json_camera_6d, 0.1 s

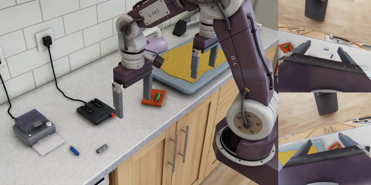R 246 -90 1195, 0 82 58, -69 42 -59, 110. L -17 36 951, 0 82 58, -69 42 -59, 110. Camera 829, 0 -82 -58
{"right": {"position": [0.246, -0.090, 1.195], "rotation": [0.728, 0.394, -0.561, -0.686, 0.421, -0.593], "gripper": 0.110}, "left": {"position": [-0.017, 0.036, 0.951], "rotation": [0.728, 0.394, -0.562, -0.686, 0.421, -0.593], "gripper": 0.110}}

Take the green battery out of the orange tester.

{"right": {"position": [0.247, -0.074, 1.206], "rotation": [0.728, 0.395, -0.561, -0.686, 0.421, -0.594], "gripper": 0.110}, "left": {"position": [-0.016, 0.052, 0.963], "rotation": [0.728, 0.395, -0.561, -0.686, 0.421, -0.594], "gripper": 0.110}}
